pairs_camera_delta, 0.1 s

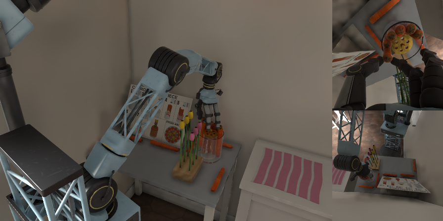R 198 40 1567, -11 90 43, 47 43 -77, 16, tips 0 -22 175, 30 95 176, 0 18 177, -30 94 176. Base. Camera 1806, 2 -86 -51

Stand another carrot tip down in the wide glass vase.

position x=+0 y=+25 z=+15 rotation rx=+0.2 ry=+0.2 rz=-0.1 grip=-15 thumb thumb_x=+0 thumb_y=+10 thumb_z=-3 index index_x=+0 index_y=+0 index_z=+0 middle middle_x=+0 middle_y=-14 middle_z=-5 ring ring_x=+0 ring_y=+0 ring_z=+0 | base forward=+0 left=+0 turn_left=+0.0
